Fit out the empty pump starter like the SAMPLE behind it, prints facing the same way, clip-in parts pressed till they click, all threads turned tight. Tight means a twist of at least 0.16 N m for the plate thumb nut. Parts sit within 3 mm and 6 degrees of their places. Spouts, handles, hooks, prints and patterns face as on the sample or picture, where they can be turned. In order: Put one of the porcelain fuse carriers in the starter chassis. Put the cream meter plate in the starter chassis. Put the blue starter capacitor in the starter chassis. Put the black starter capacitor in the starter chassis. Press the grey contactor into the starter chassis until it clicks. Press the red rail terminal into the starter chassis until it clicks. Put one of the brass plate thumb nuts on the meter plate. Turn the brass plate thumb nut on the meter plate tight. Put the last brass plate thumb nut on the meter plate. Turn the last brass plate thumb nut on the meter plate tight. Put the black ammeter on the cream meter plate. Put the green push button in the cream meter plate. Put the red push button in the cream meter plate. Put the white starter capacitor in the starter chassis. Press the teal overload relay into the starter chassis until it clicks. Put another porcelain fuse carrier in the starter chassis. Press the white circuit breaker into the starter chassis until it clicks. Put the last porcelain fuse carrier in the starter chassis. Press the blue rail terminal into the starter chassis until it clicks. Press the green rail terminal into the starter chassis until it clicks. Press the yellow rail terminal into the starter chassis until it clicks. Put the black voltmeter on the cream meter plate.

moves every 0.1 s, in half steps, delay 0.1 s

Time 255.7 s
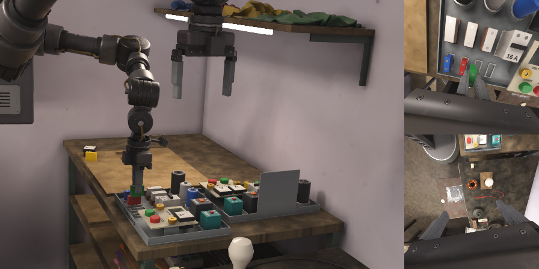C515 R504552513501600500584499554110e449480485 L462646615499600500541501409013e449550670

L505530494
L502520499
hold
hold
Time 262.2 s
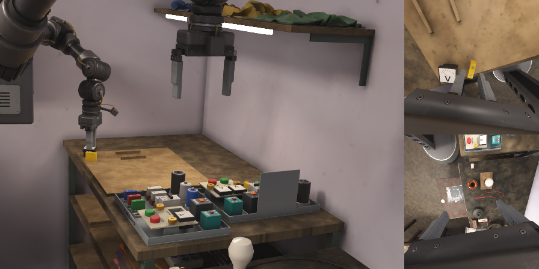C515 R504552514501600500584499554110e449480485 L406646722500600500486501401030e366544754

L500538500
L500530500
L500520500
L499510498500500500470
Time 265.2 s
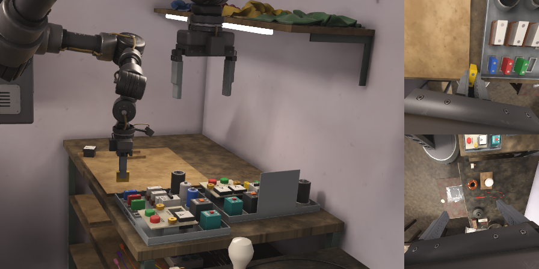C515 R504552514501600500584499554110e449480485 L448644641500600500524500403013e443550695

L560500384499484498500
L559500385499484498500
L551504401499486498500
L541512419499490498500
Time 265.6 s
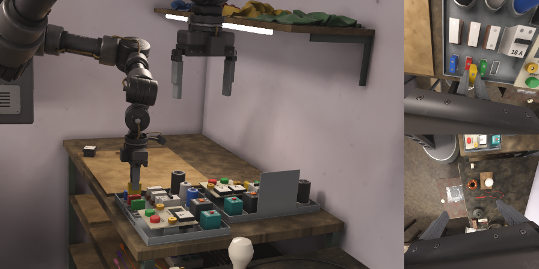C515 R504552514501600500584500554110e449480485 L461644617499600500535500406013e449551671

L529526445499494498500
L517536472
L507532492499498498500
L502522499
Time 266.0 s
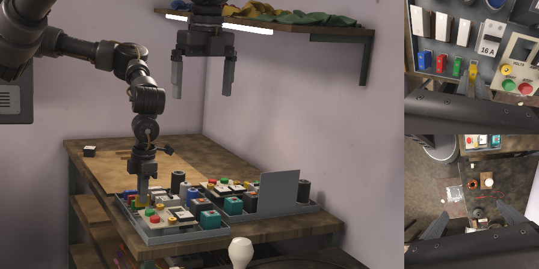C515 R504552513501600500584499554110e449480485 L467649604500600500540500408013e449555656

hold
hold
L498500501
hold
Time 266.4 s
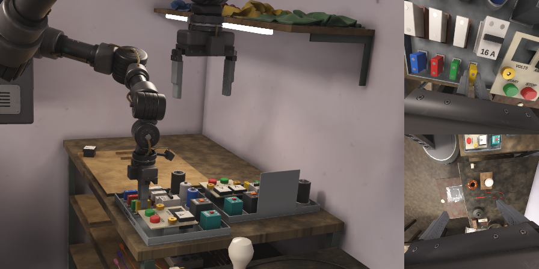C515 R504551514501600500584499554110e449480485 L467652604500600499541499409013e448557656

hold
L498502501
L498506501
L498510501
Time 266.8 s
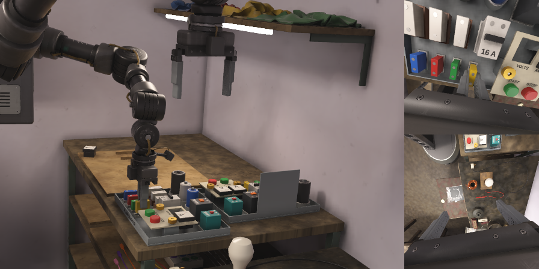C515 R504552514501600500584499554110e449480485 L467652604500600500541499409013e448557656

L500510500
L500508500
L501508502
L500514503
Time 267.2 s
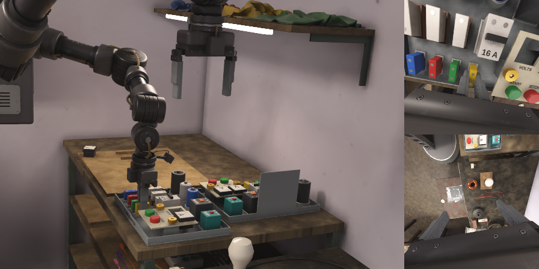C515 R504552514501600500584499554110e449480485 L467654604500600500541499409013e448558656

L498518501
L498520501
L500526503
L500532503
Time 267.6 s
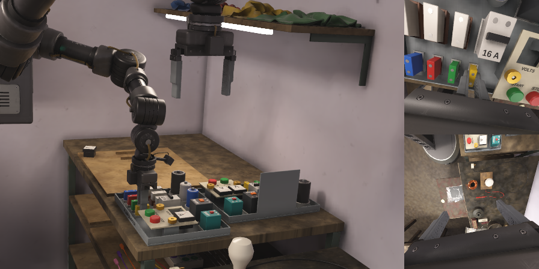C515 R503551513501600500584499554110e449480485 L467655604500600500541500409013e448559655

L500536503
L500538503
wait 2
L500524503
L500510503
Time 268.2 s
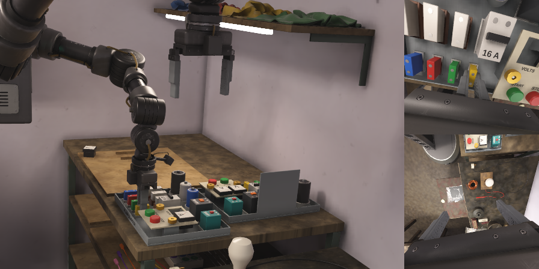C515 R503551513501600500584499554110e449481484 L467655604500600500541500409013e447560655

L498504501
L498502501500500500510
L498500501500500500508
hold
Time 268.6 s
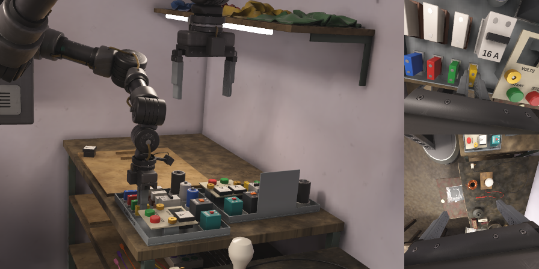C515 R504552514500600500584500554110e449481485 L467655604500600500541500409013e448560655

hold
hold
L500498500
L500496500
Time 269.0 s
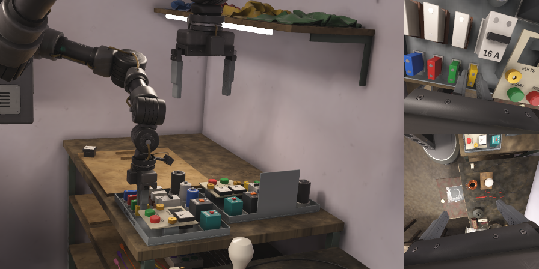C515 R504551514501600500584499554110e449480485 L467655604500600500541500409021e448560655

L500488500
L500480500
L500464503
L496450508500498500500e508462517
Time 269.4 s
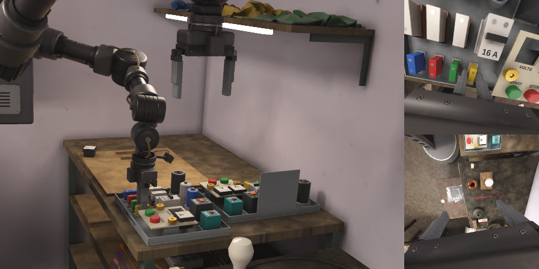C515 R504551514501600500584499554110e449480485 L467653604500600500541500409021e448558656

L486454525499492498500e505464544
L476468548497488500500
L463486578496482501500
L452496599492476503540
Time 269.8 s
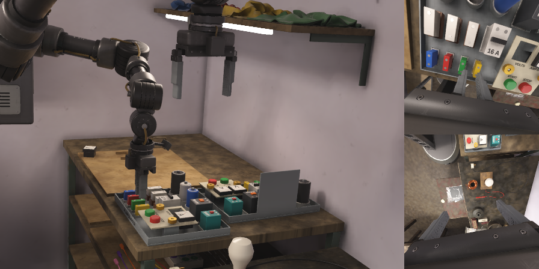C515 R504552513501600500584499554110e449480485 L465645609501600499545499411021e449552664

L444500612491472502540
L442500616491472502540
L441500615492472503540
L441502615492472503500e439502631
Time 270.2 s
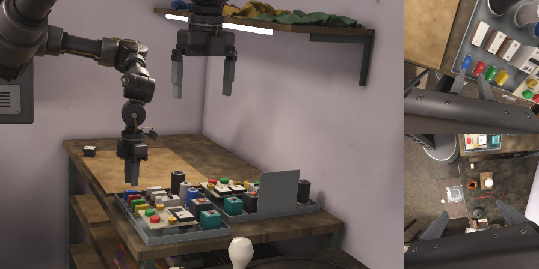C515 R504552514500600500584500554110e449480485 L456644627501600494558495419029e444554690

L441502615492472503500
L443500613494472505500
L441500615492472506500
L444500615492472506500
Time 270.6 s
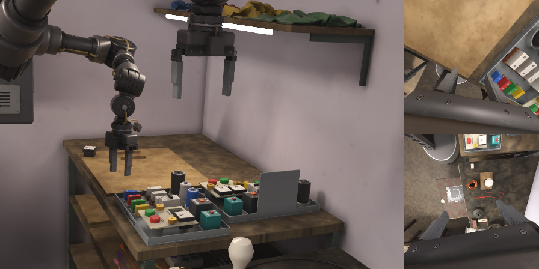C515 R504552513501600500584499554110e449480484 L442644654501599488575492434062e429555717

L444500615492472506500
L443500613494472505500e374486595
L441500615494472505500e366484584
L443500613492472506500e365480570
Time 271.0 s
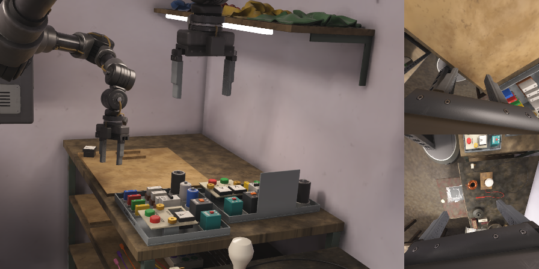C515 R504552514501600500584500554110e449480484 L431644677500598482587491451062e404554739

L444500615492472506500
L444500615492472506500
L443500613493472508500
L441500615493472508500
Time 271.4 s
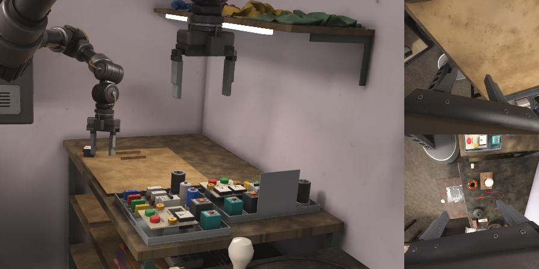C515 R504551514501600500584499554110e449481485 L420644698500597478594492467062e377550752

L443500613493472508500
L445498609493474508500
L452498596493476508500
L462500576495482506500
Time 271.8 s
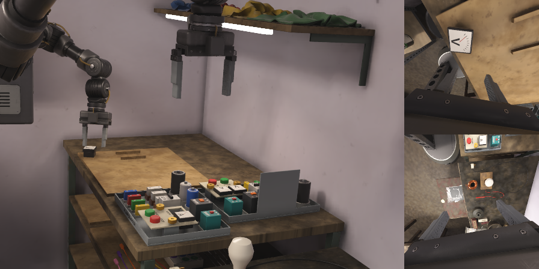C515 R504551514501600500584499554110e449481485 L407644724500596472599497489062e355547754

L476502548498488504500
L489500526500494503500
hold
hold
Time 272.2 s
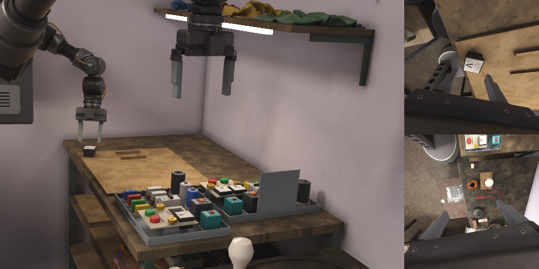C515 R504551514501600500584499554110e449481485 L401644735500595469600500499062e349546754

hold
hold
hold
hold
hold
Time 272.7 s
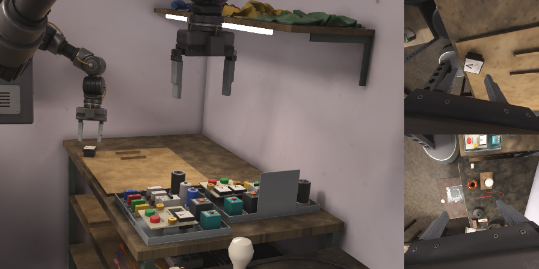C515 R504552514501600500584499554110e449481485 L402644735500595469600500499062e349546754

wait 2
L499510498
L499520498
L499532498
L500536500e521506502
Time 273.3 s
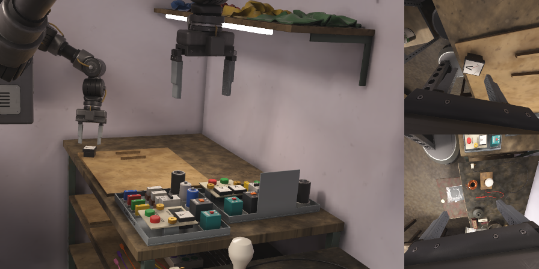C515 R504551514501600500584499554110e449481485 L402646735500595469600500499062e350546754

L500530500e518504501
L501514502500500500471
L500504500
hold
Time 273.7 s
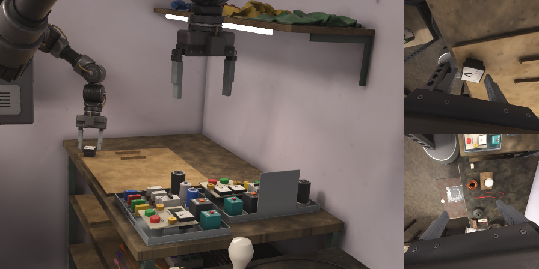C515 R504552514501600500584500554110e449481485 L402651735499595469600500499055e353547754

hold
L500498500
L500490500
L500480497
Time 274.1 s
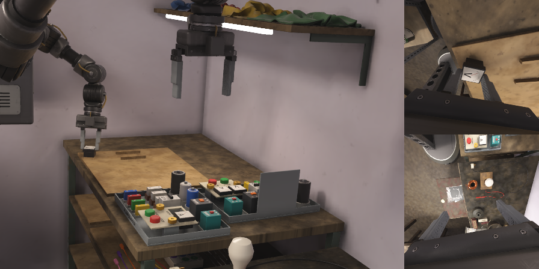C515 R504551514501600500584499554110e449481485 L402651735499595469600500499045e353547754

L506454488
L516432475500498500500
L533426450500496500500
L548436424500494500500
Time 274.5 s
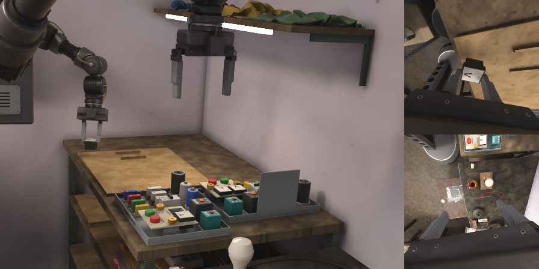C515 R504551514501600500584499554110e449481485 L404641732500595469600500500045e351545754

L561460401500492500500
L571482391500490500500
L572496386498490501500
L573500385498490501500e609508485
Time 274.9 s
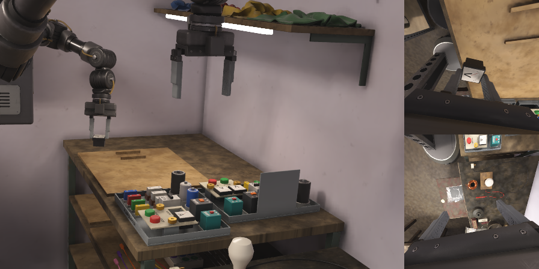C515 R504552514501600500584499554110e449481485 L416634712502595470600500506045e360544754

L572500386500490500500
L572498386500492500500
L570498387499492498500
L572498386499490498500
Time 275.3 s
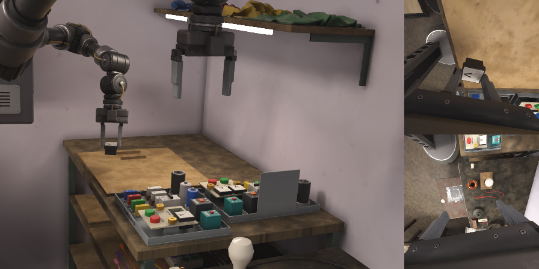C515 R504552514501600500584500554110e449480484 L429634692503595470599501512045e384547750

L573500387500490500500e620514437
L571500389500490500500e615508430
L571500389500490500500e608508424
L570498387499490498500e602510413
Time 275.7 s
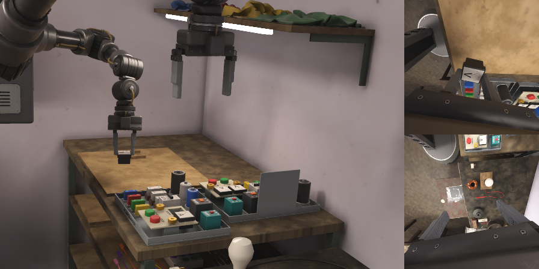C515 R504552514501600500584500554110e449480484 L446634666505595470598501519045e408550737

L572498386499490498500
L570500387499490498500
L571500389502490499500
L571498389502490499500
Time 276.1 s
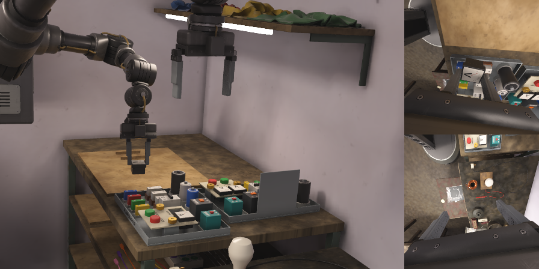C515 R504552514501600500584499554110e449480484 L461634642508595471597500526045e428552719

L570498387499490498500e564502386
L570498387499490498500e554498386
L571498389499490498500e548498378
L573498387499490498500e541500371
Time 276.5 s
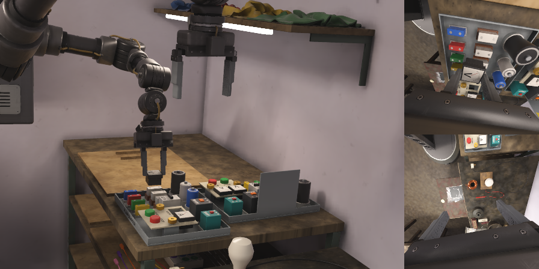C515 R504552514501600500584500554110e449480485 L473634622509595471595500532045e442553696

L571502391499490498500e531502371
L567508397499492498500e521504372
L554520416499494498500e510510390
L540528437500494497500
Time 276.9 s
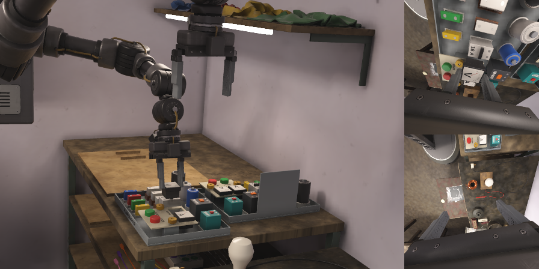C515 R504552513501600500584500554110e449480485 L489635597511595471592501539045e448553669

L521528469
L510518487
L504508502
hold
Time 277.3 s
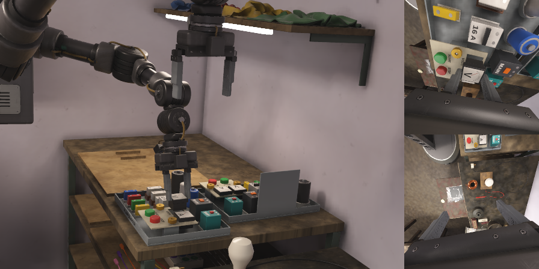C515 R504552513501600500584499554110e449480484 L493640590513595472591499541045e448556656

hold
hold
L498506501
L497512502500500503500
